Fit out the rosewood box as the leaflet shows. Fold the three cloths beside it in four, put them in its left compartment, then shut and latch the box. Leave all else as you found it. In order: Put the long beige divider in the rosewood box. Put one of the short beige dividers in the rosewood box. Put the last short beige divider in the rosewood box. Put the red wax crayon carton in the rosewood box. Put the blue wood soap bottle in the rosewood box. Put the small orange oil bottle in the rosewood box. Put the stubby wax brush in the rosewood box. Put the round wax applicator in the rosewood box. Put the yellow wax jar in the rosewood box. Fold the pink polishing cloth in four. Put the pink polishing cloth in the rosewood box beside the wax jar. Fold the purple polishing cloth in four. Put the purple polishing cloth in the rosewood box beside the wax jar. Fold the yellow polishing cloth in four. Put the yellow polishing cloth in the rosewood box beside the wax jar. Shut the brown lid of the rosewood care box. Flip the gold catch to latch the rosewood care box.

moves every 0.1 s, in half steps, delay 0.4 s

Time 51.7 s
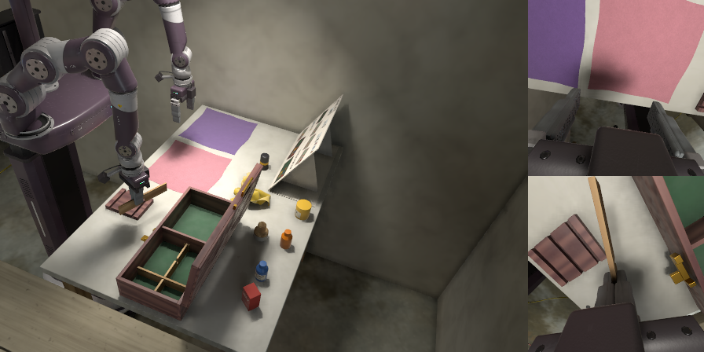C541 R425735480500600500570500428005e417609481 L447712577500600500465500406094e425589578

R523494462500534500500
R524496460500536500500
R526496458500536498500
R526496458500536500500
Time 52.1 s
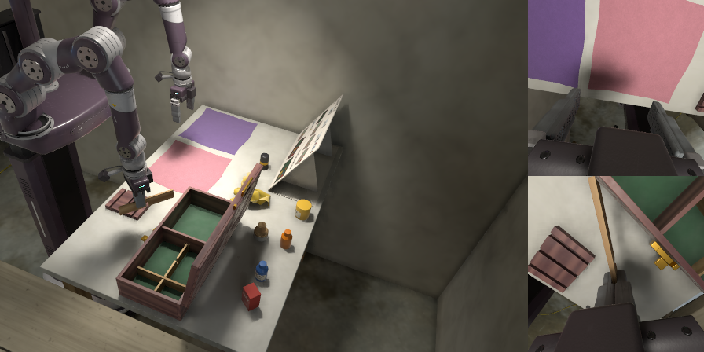C541 R429732473500600501552501415005e415606477 L447712577500600500465500406094e425589578

R526496460498536500500
R526496460498536500500
R526496460500536498500
R526496458500536498500
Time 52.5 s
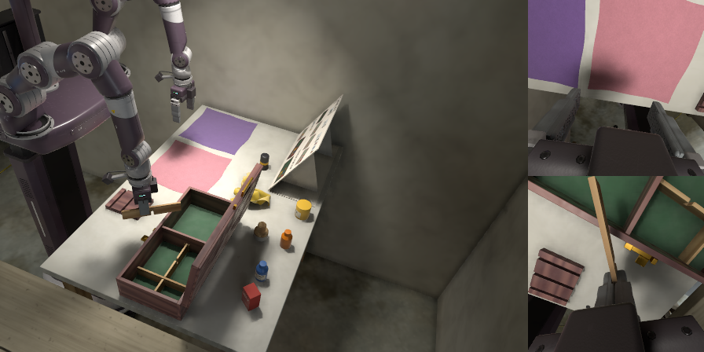C541 R434731465500600501528501404005e415607471 L447712577500600500465500406094e425589578

R526496460500536498500
R530498459500534500500
R535500460500530500500
R539504464500524498500
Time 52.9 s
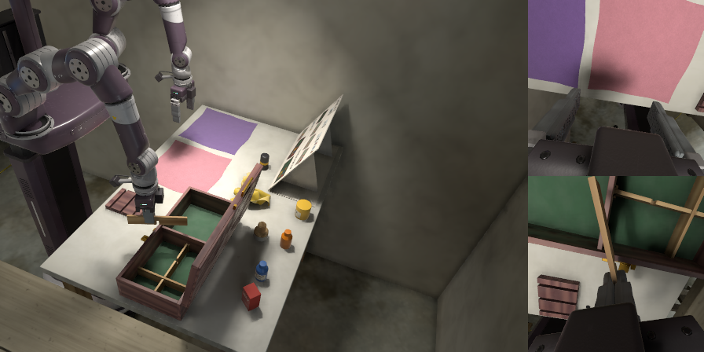C541 R440731456500600501502501400005e415608466 L447712577500600500465500406094e425589578

R541506466498520498500
R540508468498518500500
R532510473500514500500
R523512480500510498500
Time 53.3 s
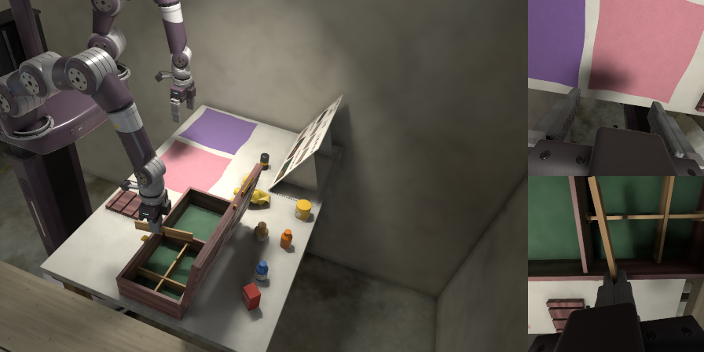C541 R447731448500600501479501402005e415612462 L447712577500600500465500406094e425589578

R513514490500506498500
R505512495
R500508500
hold
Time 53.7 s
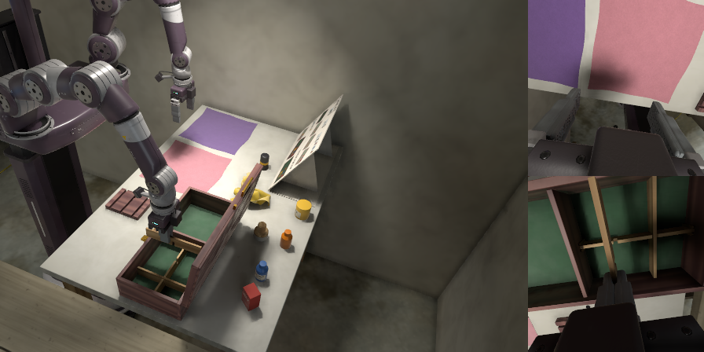C541 R455733441500600501467500406005e418619459 L447712577500600500465500406094e425589578

hold
hold
R498500500
R498500500500502500500
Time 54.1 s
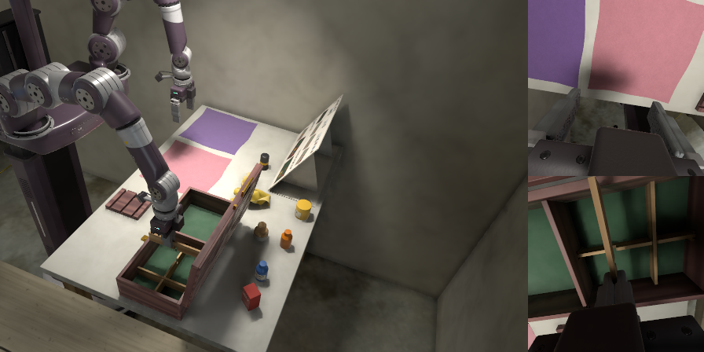C541 R457736440500600500466500406005e419622458 L447712577500600500465500406094e425589578

R496504501
R496506501
R496508501
R498508500
R498506500
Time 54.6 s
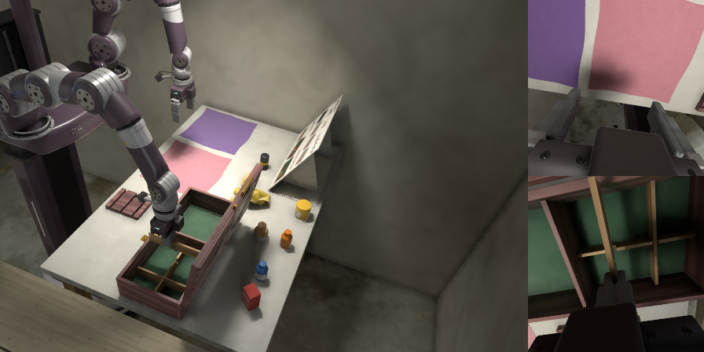C541 R457736440500600500465500406005e419622458 L447712577500600500465500406094e425589578

R498502500
R498500500
hold
hold
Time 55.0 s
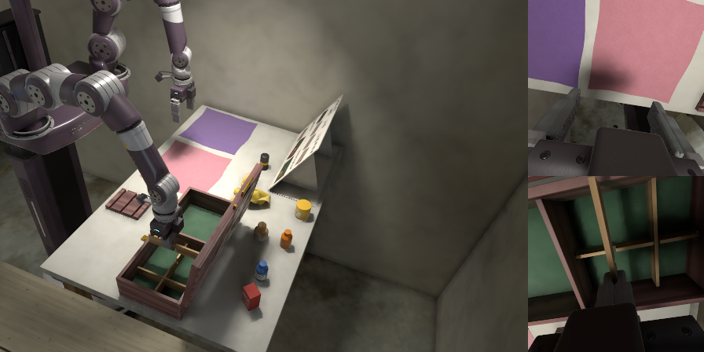C541 R456738440500600500465500406005e419624458 L447712577500600500465500406094e425589578

R498502500
R498506500
R498512500
R498518500
R498522500
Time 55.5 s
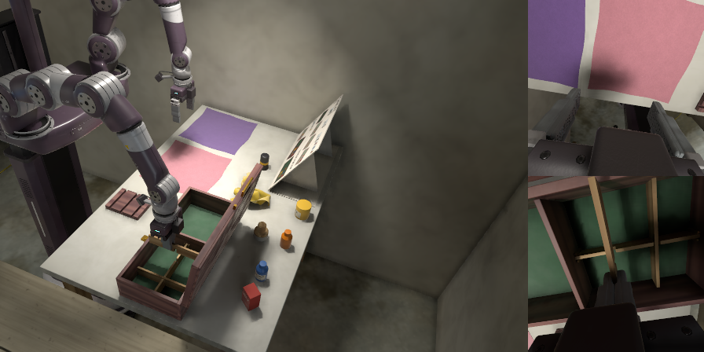C541 R456739440500600500465500406005e420624458 L447712577500600500465500406094e425589578

R498522500
R498524502
R498524500
R498522500
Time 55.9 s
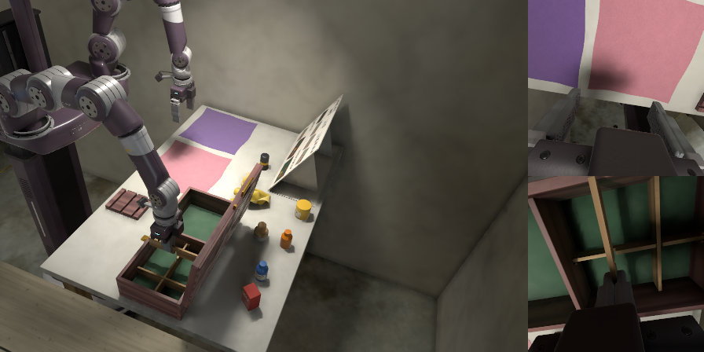C541 R456742440500600501465500406005e420627457 L447712577500600500465500406094e425589578

R498520500
R500514500
R500508500
R498502500
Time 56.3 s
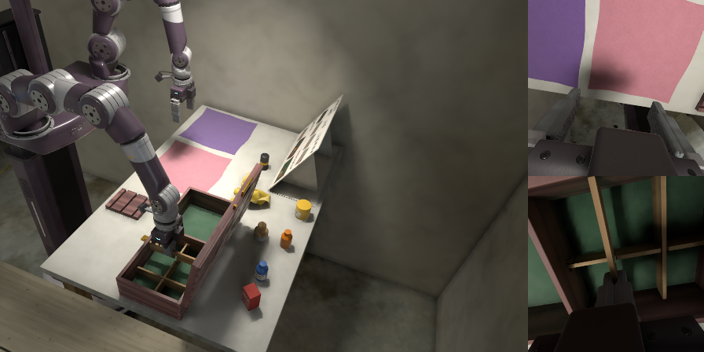C541 R456748440500600500465500406005e421631457 L447712577500600500465500406094e425589578

hold
hold
hold
R498500500
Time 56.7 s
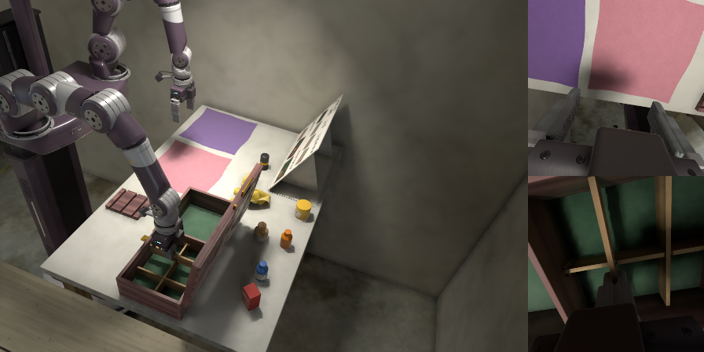C541 R456751440500600500465500406005e422634457 L447712577500600500465500406094e425589578

R498502500
R498506502
R498508502
R498510500
R500510500
R500508500
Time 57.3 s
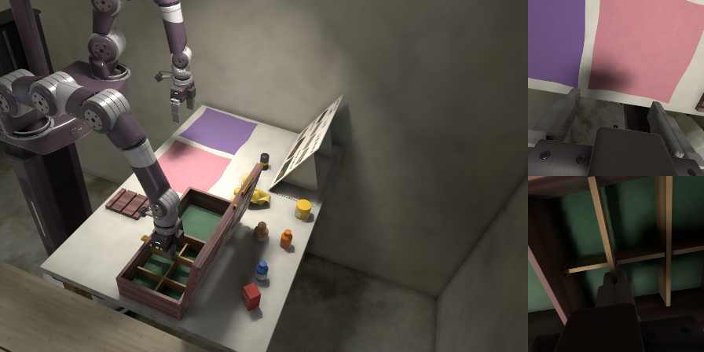C541 R456751440500600500465500406005e422635457 L447712577500600500465500406094e425589578

R498504500
hold
hold
hold
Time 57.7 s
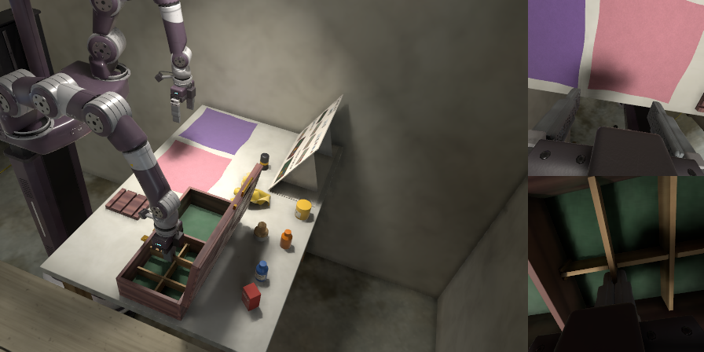C541 R456753440500600500465500406005e422637456 L447712577500600500465500406094e425589578

R498500500
R498502500
R498506500
R498508500
R498508500
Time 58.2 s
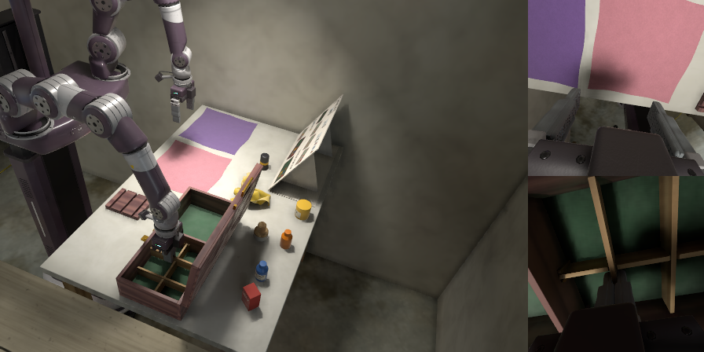C541 R456754440500600500465500406005e422638456 L447712577500600500465500406094e425589578

R500508500
R500508502
R498506502
R498508502
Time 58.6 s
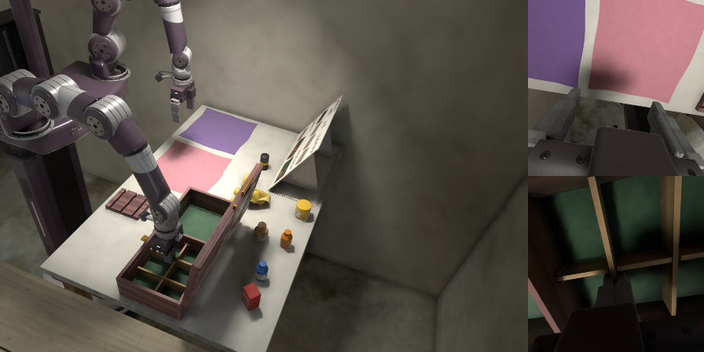C541 R456756440500600500465500406005e422639456 L447712577500600500465500406094e425589578

hold
R498510500
hold
hold
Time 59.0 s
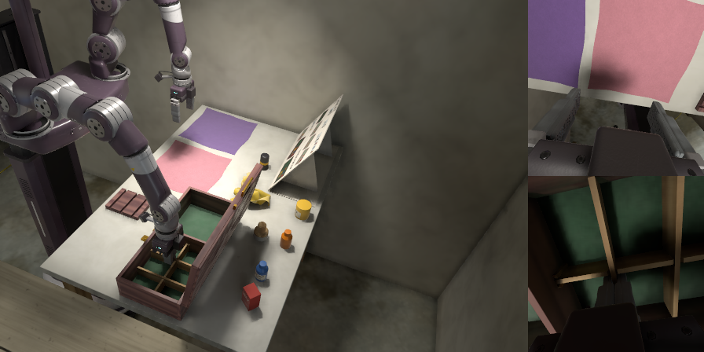C541 R456757440500600500465500406005e423640456 L447712577500600500465500406094e425589578

R498506502500500500525
R498502502
R498498500
R498490500500500498500
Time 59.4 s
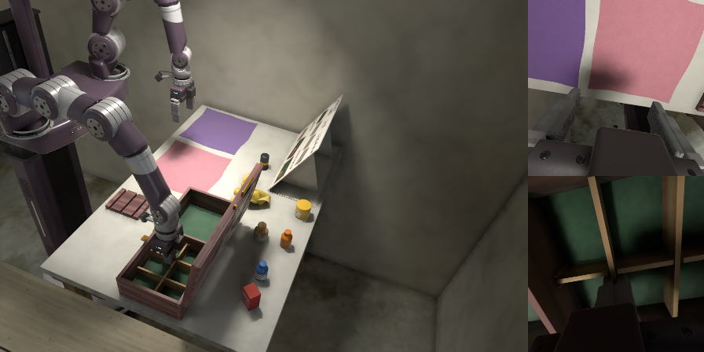C541 R456757440500600500465500406005e423640456 L447712578500600500465500406094e426589578

hold
hold
hold
hold
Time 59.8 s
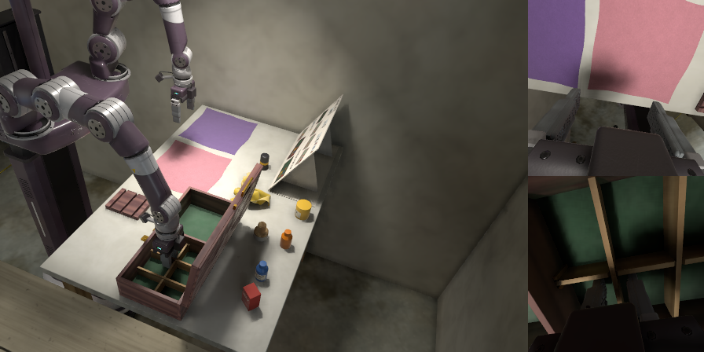C541 R457757440500600500465500406030e423640456 L448712577500600500465500406094e425589578

R498490500
R498480500
R498466500
R496454501
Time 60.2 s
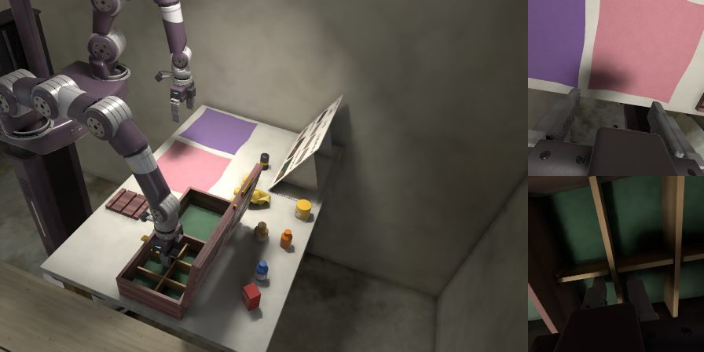C541 R456756440500600500465500406030e423640456 L447712577500600500465500406094e425589578

R498436500500496500500
R498426500500492500500
R500424502500486500500
R500428502498478500500
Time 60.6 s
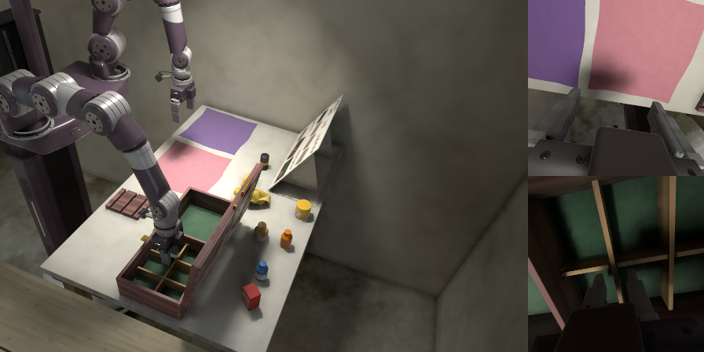C541 R456751440501600500465500406030e422636457 L447712577500600500465500406094e425589578

R502436502498472500500
R502444502498468500500
R502450500498466500500
R504452499496464499500
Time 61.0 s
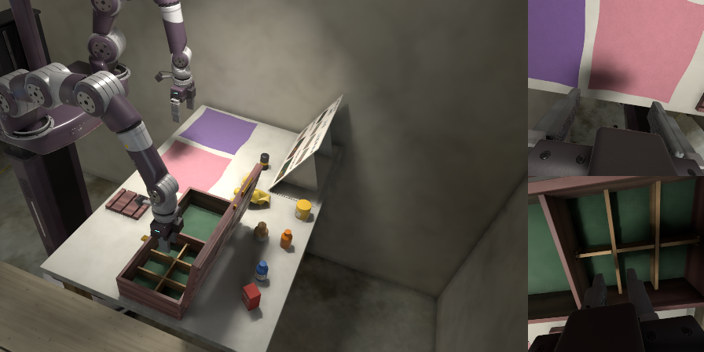C541 R456737440501600500472500404030e419624458 L447712577500600500465500406094e425589578

R504452501496464499500
R504452501496464499500
R502452502498464498500
R502452502498464500500
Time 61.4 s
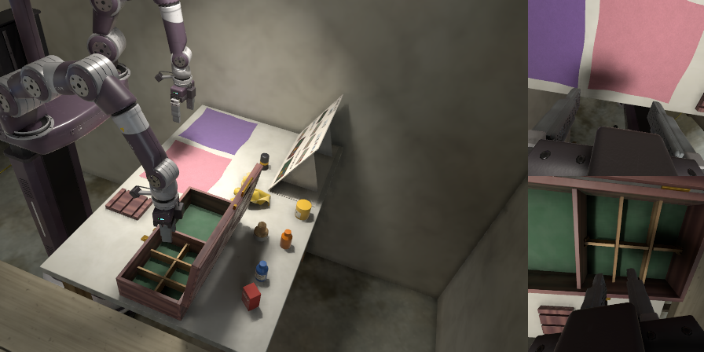C541 R457726440502600498495498400030e416615460 L447712577500600500465500406094e425589578

R504450499496466501500
R504452501496466499500
R502452502498464498500
R502452502498464498500
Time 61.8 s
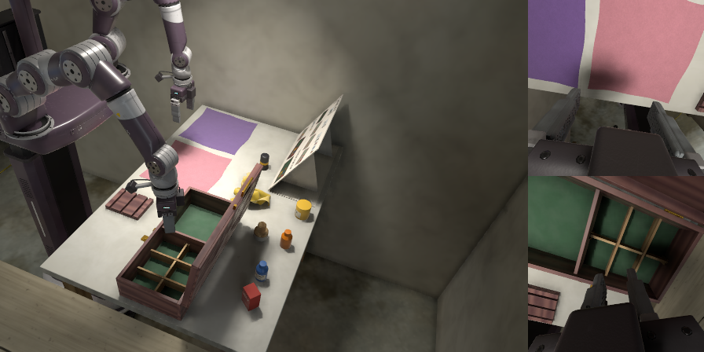C541 R458716441504600497522496402030e413608462 L447712577500600500465500406094e425589578

R502452502496466499500
R504450501496466499500
R504452501498464498500
R502452502498464498500
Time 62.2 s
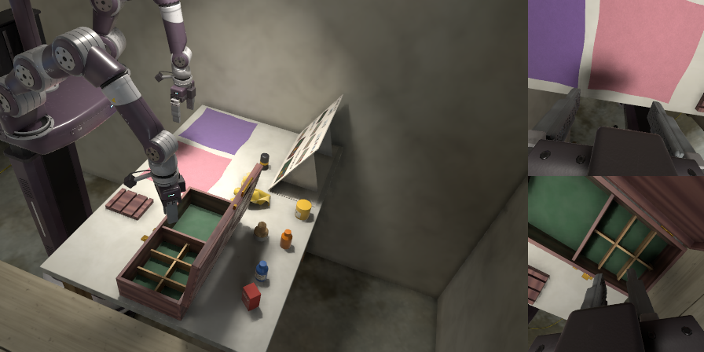C541 R459706441506600496546493411030e410602464 L447712577500600500465500406094e425589578

R502452502496464499500
R502452502496466499500
R504452501496466499500
R504452501498466498500
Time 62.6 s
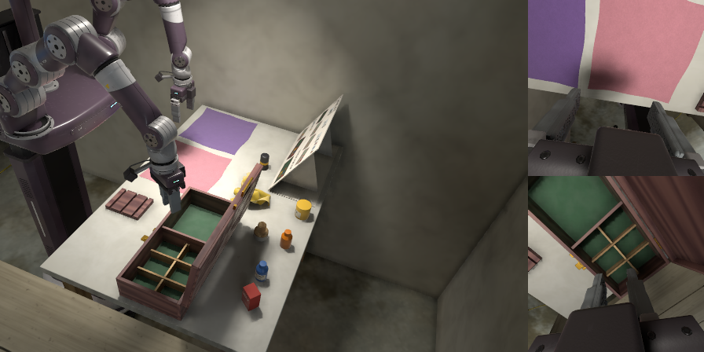C541 R461696441509599495567491426030e406596466 L447712577500600500465500406094e425589578

R503454504498466500500
R502458502498468500500
R502468502498476498500
R500478500498486498500
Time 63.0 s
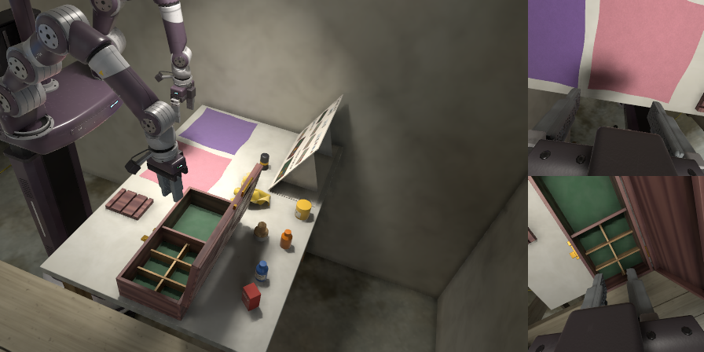C541 R462686441511599495583488446030e402592468 L447712577500600500465500406094e425589578

hold
R498496500500498500500
hold
hold
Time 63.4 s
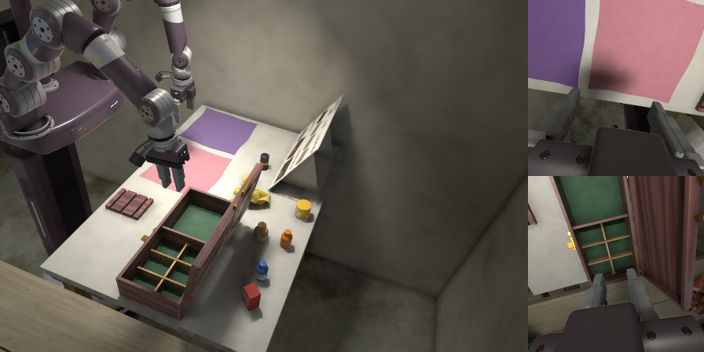C541 R463679441513599496592486464030e399589469 L447712577500600500465500406094e425589578

hold
B506499500
B517497500
B529494499
B539492499
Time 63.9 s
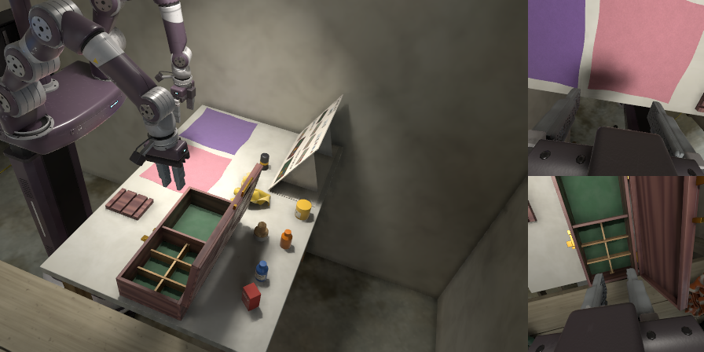C541 R463678441513599496593486465030e399589469 L447712577500600500465500406094e425589578

B548490499
B555489499
B560488499
B562488499
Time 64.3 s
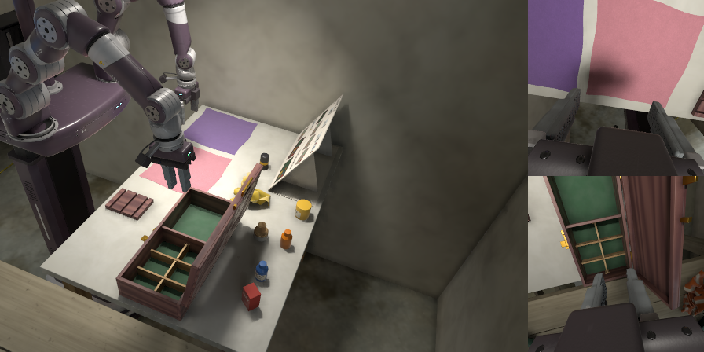C541 R469677438513599495593486465030e405589466 L454711574500600499465499406094e431589575

B561488499
B557489499
B551490499
B542492499
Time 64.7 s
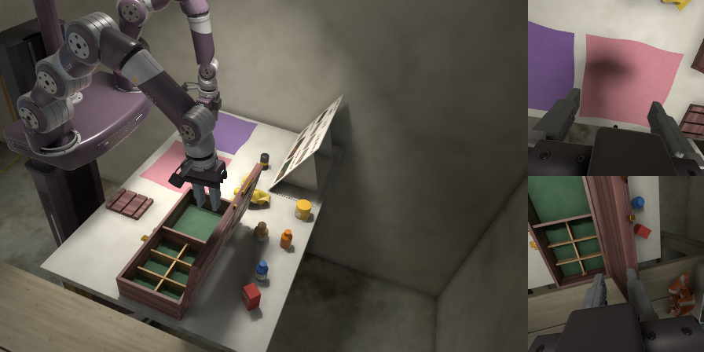C541 R490678424513599496593486465030e423589454 L475712560500600500465500406094e450589563

B532493499
B521496500
hold
hold
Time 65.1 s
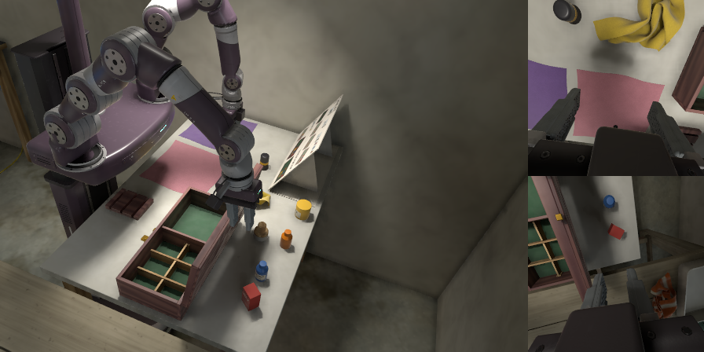C541 R510678411513599496593487465030e444588441 L495712547500600500464500407094e471589550

hold
hold
hold
hold
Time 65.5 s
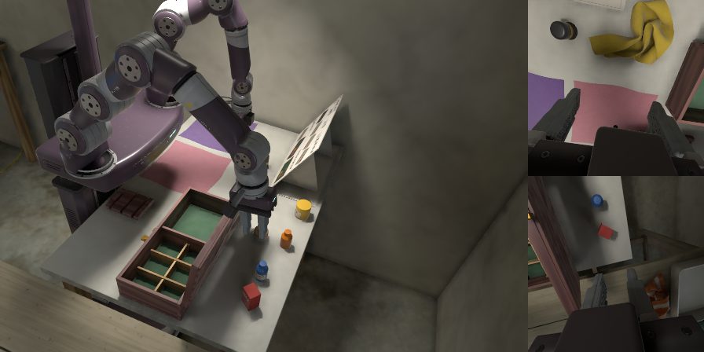C541 R516678407513599496593487465030e452588436 L501712543500600500464500407094e479588545

hold
hold
hold
R498506502500496500530
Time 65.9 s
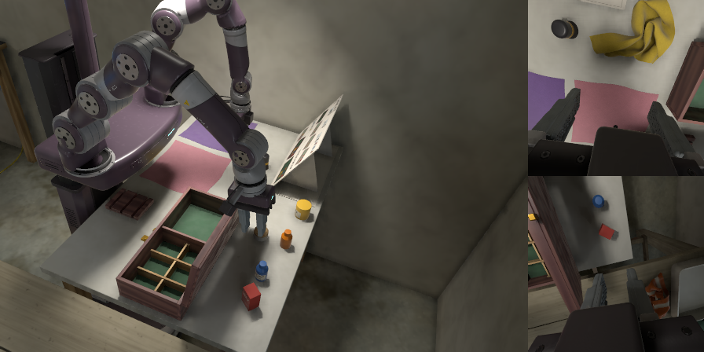C541 R516678408513599496593486465030e452589436 L501712544500600500464500407094e479589545

R502518502500490502500
R505532503498480502500
R505542503499472504500
R505552505499466504500
